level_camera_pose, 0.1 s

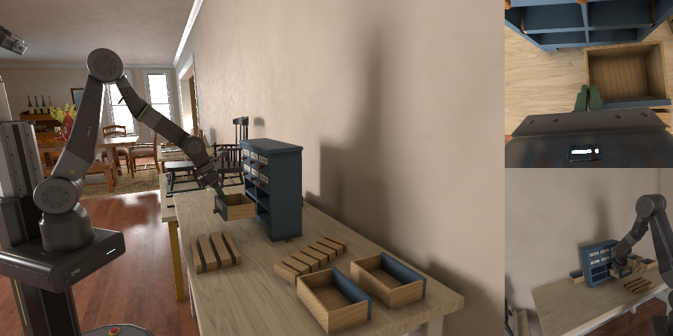R -128 328 999, 39 91 16, 37 0 -93, 5. Base. Camera 1252, -1 21 98, 100 4 0
R468582500539591516537500407005 B500500500

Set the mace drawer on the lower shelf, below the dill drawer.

R464580515539591517538500408000
